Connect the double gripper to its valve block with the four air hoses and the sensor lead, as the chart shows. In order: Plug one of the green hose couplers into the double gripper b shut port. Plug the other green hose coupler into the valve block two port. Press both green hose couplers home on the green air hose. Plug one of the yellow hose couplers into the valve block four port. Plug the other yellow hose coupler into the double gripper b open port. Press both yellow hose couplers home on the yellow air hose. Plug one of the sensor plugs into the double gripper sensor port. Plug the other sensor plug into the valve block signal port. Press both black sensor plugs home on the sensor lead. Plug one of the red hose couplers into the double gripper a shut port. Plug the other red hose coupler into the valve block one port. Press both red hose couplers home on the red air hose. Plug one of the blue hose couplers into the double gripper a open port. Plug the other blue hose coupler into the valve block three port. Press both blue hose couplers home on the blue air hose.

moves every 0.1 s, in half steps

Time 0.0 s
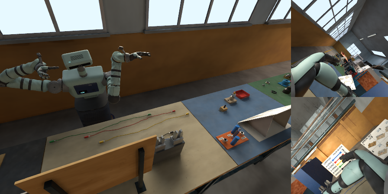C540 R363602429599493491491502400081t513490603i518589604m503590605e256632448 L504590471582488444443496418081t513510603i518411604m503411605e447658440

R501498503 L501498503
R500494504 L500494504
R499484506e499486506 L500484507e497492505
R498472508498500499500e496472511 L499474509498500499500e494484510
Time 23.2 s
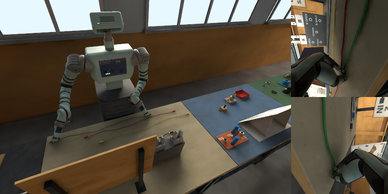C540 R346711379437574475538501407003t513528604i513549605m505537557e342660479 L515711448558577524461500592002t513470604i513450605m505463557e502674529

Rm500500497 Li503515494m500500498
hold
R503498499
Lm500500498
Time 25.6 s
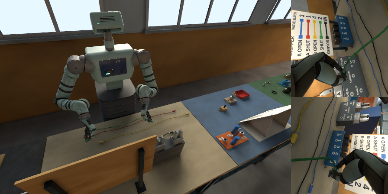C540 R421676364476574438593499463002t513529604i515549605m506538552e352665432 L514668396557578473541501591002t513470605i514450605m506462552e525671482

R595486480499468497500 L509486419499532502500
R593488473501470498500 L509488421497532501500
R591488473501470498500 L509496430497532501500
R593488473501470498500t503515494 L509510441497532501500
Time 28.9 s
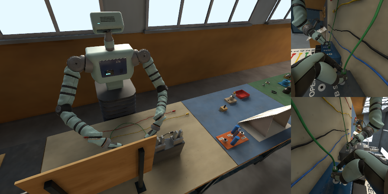C540 R470700348534575443588496547003t515528604i513550605m506538553e377652400 L517701367522577440593503538002t514470605i514450605m506462552e540659472

R499496502498502499500
R499494502496504498500t499507498i501493498 L500496500500502500500
R500494500 L501496498
R502496496 L501496498
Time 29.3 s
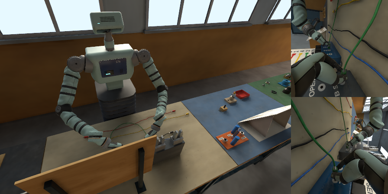C540 R470700348533574441589496546003t514528604i513550606m506538553e376653400 L517701366521577440593503537002t514470605i514450605m506462552e541659471

R502498494 L502496496
R502498494 L503496493
R502496494 L501496492
R502496494 L500496494
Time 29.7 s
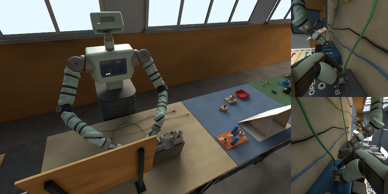C540 R471700346533574441589496546003t514528604i513550606m506538553e378652400 L518701365521577439593503537002t514470605i514450605m506462552e540658469

R502496494 L502496494
R502496494 L502496494
R502496496 L502496496
Rt498507498i501491497
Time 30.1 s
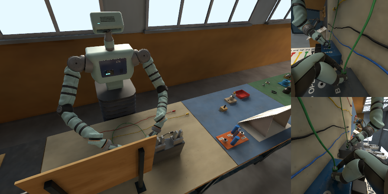C540 R471700345533574441589496546003t514528604i513550606m506538553e379652399 L518701364521577439593503537002t515470605i514450605m506462552e540658468

Rt499509497i502490496
Rt498510497i502488496
Rt499508497i502491497 Lt501488496i501511496
R501496498t499503499i500497499 L501498498t500496499i500504499
R502496496t500499500i500501500 Lt500501500i500499500
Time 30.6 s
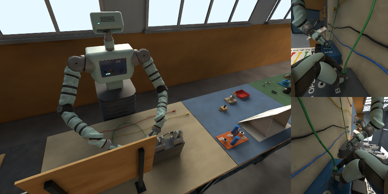C540 R472700345533574441589496546003t514528604i513550605m506538553e379652399 L518701363521577439593503537003t515471605i514449605m506462552e540658468

Rt500498500i499502500 Lt500501500i500499500
Rt500498500 L502498496t500502500i500498500
Rt500497500i500502500 Lt500502500i500498500
Rt500495500i500506500m500500501 Lt499506500i500495500m500500502
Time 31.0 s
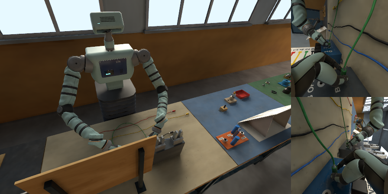C540 R472700344533574441589496546006t514526604i513552605m506538553e380652399 L518701362521577440593503537006t515473605i514447605m506462552e540657467

Rt499496500i500505500m500498503 Li499496500m500501505
R498496506500502500500m500499503 L498496506t498504500m500500506
R495498513499506502500t499499500m500499506 L494496515m500500505
R491500522499508502500m500500503 L491498522502498501500i499500500m500500505
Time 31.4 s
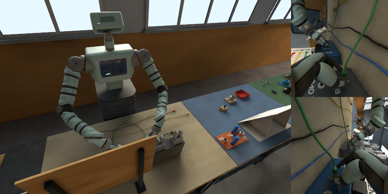C540 R471700345531574440590497543012t513522604i513557605m506536558e379652399 L518701365521577440593503537013t513478605i513443605m506463559e540658469

R489500526500510500500 L489498526m500501503
R492500525500510500500m500500502e485508511 L490498524m500501503
R496498516 L494498515
R498498506500502500500 L498498506502500501500
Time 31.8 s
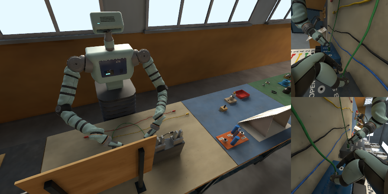C540 R469700349527574439592497538012t513522604i513557605m506536560e375654402 L516702368522577440593503538013t513478605i513443605m506464562e541660473

Rm500500502
hold
Rt500502500i500497500m500501502 Lt499496500i500503500
R500494500507500503500t499504500i500495500 L499496502506500500500t499494500i500506500
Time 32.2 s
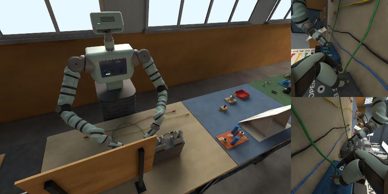C540 R470701349527575439593497538011t513523604i513556606m506536562e375654402 L516702368521578442593503538010t513477605i513444606m506464562e541659472

R501494498515500506500i500495500 L500496500512500503500t500494500
R501496498518500508500t499504500i500494500 L501496498513500505500t500494500i500506500
R501496498518498508500t500504500i500494500 L501496498511502505500t500494500i501506500
R500496500511500505500 Lt500495498i501506498
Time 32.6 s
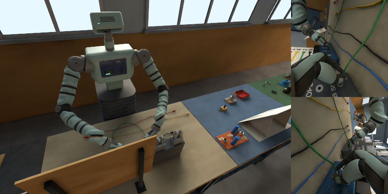C540 R470700348523583450593497538003t513527604i513549606m506537563e378650398 L516702368519584448593502537000t513470605i513451606m506464562e542657469

Rt500504500 L500496500502500501500t500497500i500503500
Rt500504500 Lt500499500
Rt500501500i500498499 L498496504t501495499i501504499
Rt500503499i501493498m500500499 Lt501489496i502510496m500500498
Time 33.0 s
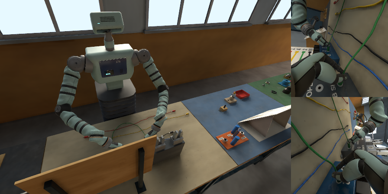C540 R470700349522584450593497537000t513530604i513547606m506537563e378650397 L516702368519584449593502537000t513468605i514453606m506464562e542657468

R500498500t501509497i502487496m500500497 Lt501487496i502512496m500500497
R502498496t501510497i502487496 L501498498t500491497i501509497
R500496494m500500497 L503496493t500493498i501508498m500500497
R502496490t501510496i502487495m500500497 L505496489t500494498i501506498m500500497
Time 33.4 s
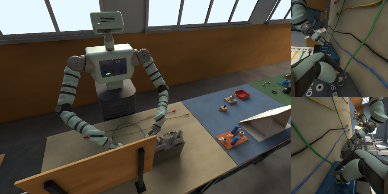C540 R470700348522584450593497537000t513532604i514545606m506537559e379650397 L517701367518584449593503537000t513467605i514453606m506464558e541656468

R504496484 L506498485t500496499i501505499
R504496480t500508497i502489496m500500497 L508498482m500499499
R505498476500500500500t499507498 L508498480t498497499i500504499
R506498474m500500497 L511500479m500500501
